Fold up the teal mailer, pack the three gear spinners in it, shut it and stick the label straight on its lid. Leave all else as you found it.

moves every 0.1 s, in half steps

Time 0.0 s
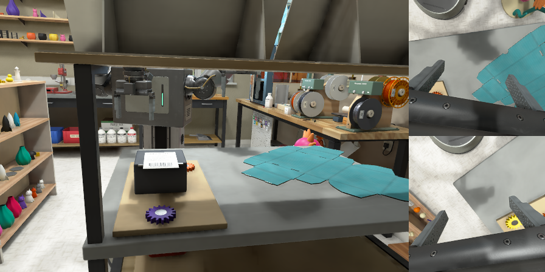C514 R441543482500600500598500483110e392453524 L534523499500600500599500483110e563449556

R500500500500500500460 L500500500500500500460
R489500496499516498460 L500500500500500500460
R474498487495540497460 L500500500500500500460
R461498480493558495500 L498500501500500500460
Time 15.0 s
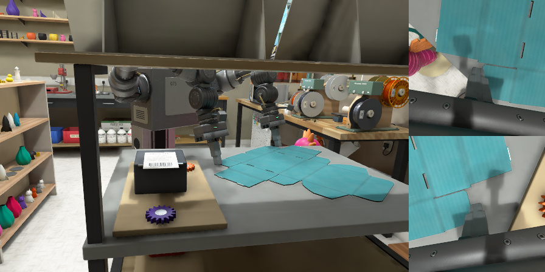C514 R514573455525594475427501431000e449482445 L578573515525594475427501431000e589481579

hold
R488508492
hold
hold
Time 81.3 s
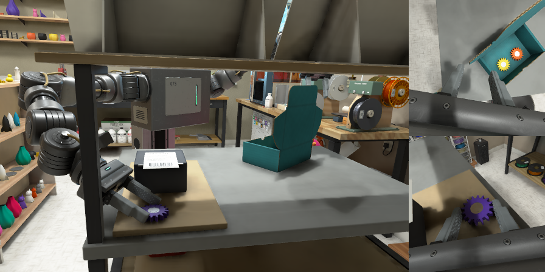C514 R477567369587547483483497402055e386518439 L603520493495587450401500510045e585467589

R439486510504502502500
R422480514504504502500
R408472520504508502500
R396462527502510503500
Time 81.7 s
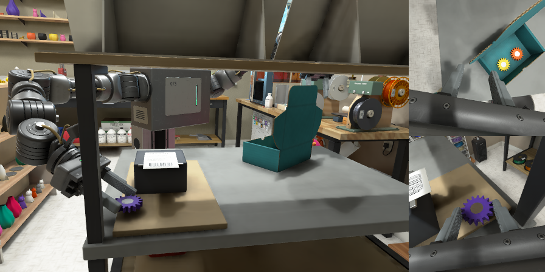C514 R462564372586548482480499402055e374517444 L603520493495587451401500510045e585467589

R395454538502512503500
R411448558504510505500
R431444578506512508500
R469446596506510511500
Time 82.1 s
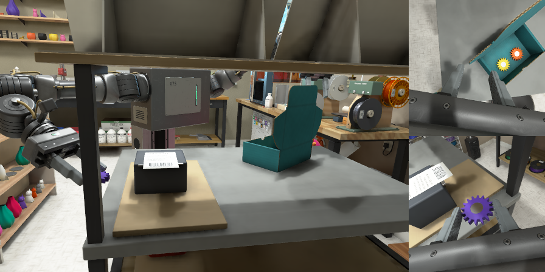C514 R444554383582551476472500404055e357519457 L602519493495587451401500510045e585467589

R503450610506510513500
R535456611504508515500
R553460608505508516500
R568466602505508516500
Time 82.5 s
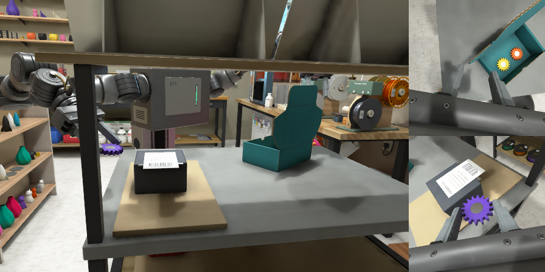C514 R449545405575560472465500406055e351521462 L603519493495587450401500510045e585467589

R579472596507508515500
R591476589507510515500
R599480579507514515500e591422435
R606486569507516515500e616410430
